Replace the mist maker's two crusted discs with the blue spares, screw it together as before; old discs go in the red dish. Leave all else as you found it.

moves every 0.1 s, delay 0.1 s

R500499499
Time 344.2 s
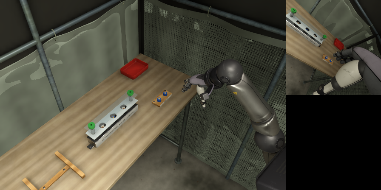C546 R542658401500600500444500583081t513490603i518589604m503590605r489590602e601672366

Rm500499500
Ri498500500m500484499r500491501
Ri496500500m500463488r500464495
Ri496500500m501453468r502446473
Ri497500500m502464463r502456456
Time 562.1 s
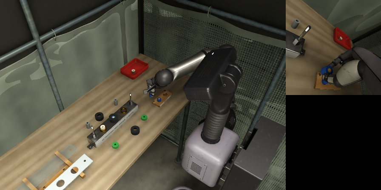C546 R506716465500600501460499592009t513524604i513553605m505537553r492535548e586662469

R429489475499474500500r500501499
R434508479500475501500
R448525485500478501500
R466536491500482501500
R482536496500487501500
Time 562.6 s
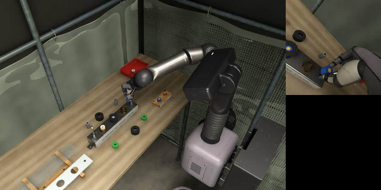C546 R479713455501600500430500572009t513524604i513553605m505537553r492536547e566658465

R492529498
R497518499
hold
R500503499
hold
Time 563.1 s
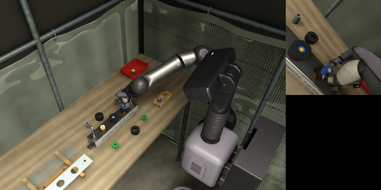C546 R474724454500600500422500563009t513524604i513553605m505537553r492536547e561662467

hold
hold
R500501499
R500503500
R500505500
R500506500
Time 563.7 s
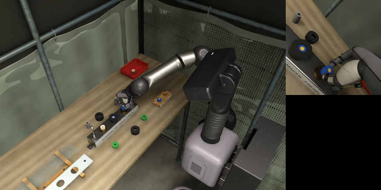C546 R474725454500600500422500563009t513524604i513553605m505537553r492536547e561662467

R500506499
R499506499
R499506499
R500506499
R500506499
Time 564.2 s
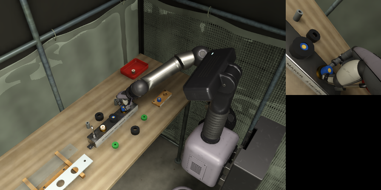C546 R474728455500600500423500563009t513524604i513553605m505537553r492536547e560662467

R500506499
R500505499
hold
hold
R500499499
hold
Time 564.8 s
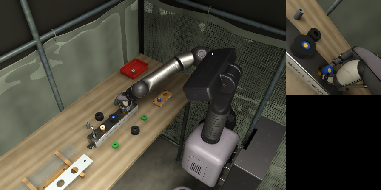C546 R474729455500600500422499563009t513524604i513553605m505537553r492536547e560663467

hold
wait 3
Rt500504499i501495499
Rt500501500i500499500
Rt500498500i500501500
Rt500497500i500503500
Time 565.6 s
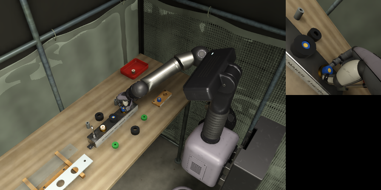C546 R474729455500600500422500563010t513524605i513554606m505537553r492536547e560663467

Rt500496500i500504500
Rt500493500i500507500m500500502r500499502
Rt500495500m500500505r500499504
R500500499m500499506r500499504
Rm500499506r500499505
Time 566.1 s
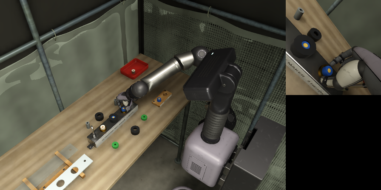C546 R474729455500600500422500563020t513517605i513561606m505537556r492535550e560663467

Rm500500504r500499504
R500494499m500500503r500500503
R499484498r500500502
R493476490
R483474477
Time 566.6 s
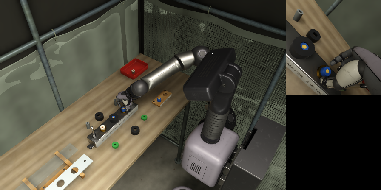C546 R474727454500600500423500563021t513516605i513562606m505536562r492534555e560662467

R471479461e468490476
R461487449e455494468
R456496443e448499463
R455504442e448504460
R462512450e455508465
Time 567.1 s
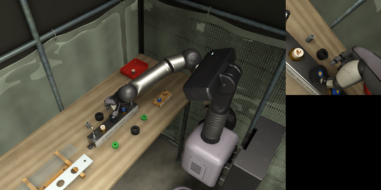C546 R460721438500600500423500563021t513516605i513562606m505536562r492534555e548659457

R474520464
R486522479
R494520491
R498514497
hold
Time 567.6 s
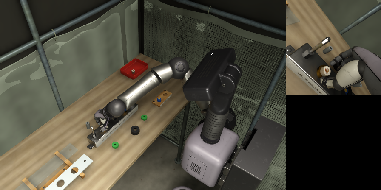C546 R451728426500600500423500563021t513516605i513562606m505536562r492534555e534662447

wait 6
R501499500
hold
hold
hold
Rt500505500i500494500
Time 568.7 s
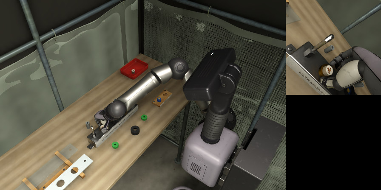C546 R451729426500600500422500563021t513516605i513562606m505536562r492534555e533663447

Rt500512500i500487500
Rt500505499i500494499
Rt500502500i500496500
Rt500501500i501494499
Rt500507499i501490498m500500499r500500499
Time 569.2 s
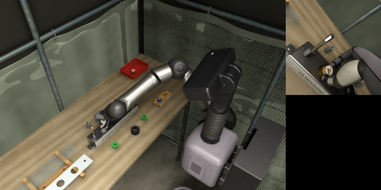C546 R451729427500600500422500563011t512522604i513555606m505536562r492534555e533663447

Rt501511497i502486496m500500497r500500497
hold
R501498499i502486496m500500497
R501491499m500500497r500500498
R502483502r500500498
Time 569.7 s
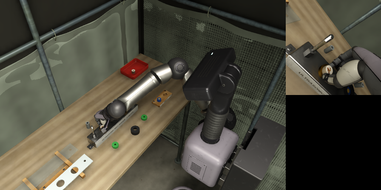C546 R451729427500600500422500563008t513525604i513554606m505537559r492534552e533663447

R506474514t501510498m500500497r500500498
R511470530e522494519
R516476550500501500500i502489496m500500498r500500498e530497530
R521486565m500500498e535502537
R523495574500502500500e538506539
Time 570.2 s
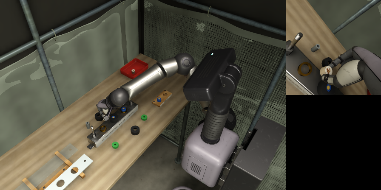C546 R455720437500600500423500563009t512523605i513551606m505537555r492534550e540660452

R524501576m500501498r500501498e539511537
R525505576e538514534
R525507577500501500500e536516531
R525507577500502500500e534517528
R525507577r500501499e532519525
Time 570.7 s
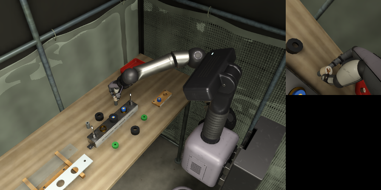C546 R465721469500600500424500565009t512523605i513551605m506538553r492535547e556664467

R525507577e528520522
R524507576501501500500e525521519
R524507576501502500500e521521516
R524507576e516522514
R525506577
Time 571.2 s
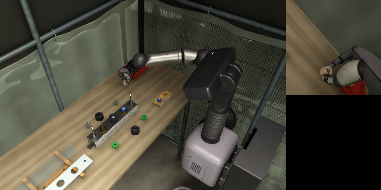C546 R476724501500600500425500566009t512523605i513551605m506538553r492536546e568673476

R525506577501501500500
R525506576501502500500
R523506573
R520505563
R516504551
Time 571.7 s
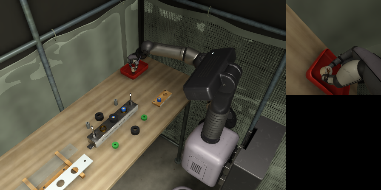C546 R486727532500600500427500568009t512523605i513551605m506538553r492536546e569681480

R512503535
R508501523
R505500511
R502499505
hold
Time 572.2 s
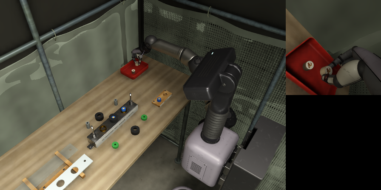C546 R490728545500600500427500568009t512523605i513551605m506538553r492536546e564686480

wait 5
R500498498
hold
R500498498t502512497i501490497
R500498498
hold
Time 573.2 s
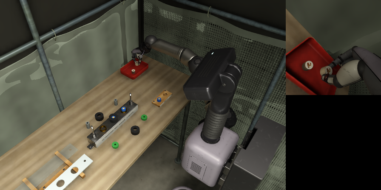C546 R490728545500600500427500568009t513523605i513552605m506538553r492536546e564686480

hold
R500508499
R500517499
R500523499e503512504
R500524499
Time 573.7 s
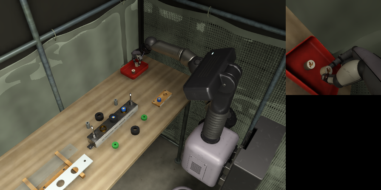C546 R490732545500600500427500568009t513523605i513552606m506538553r492536546e564687481

R501520498
R501516498
R500509498
hold
hold
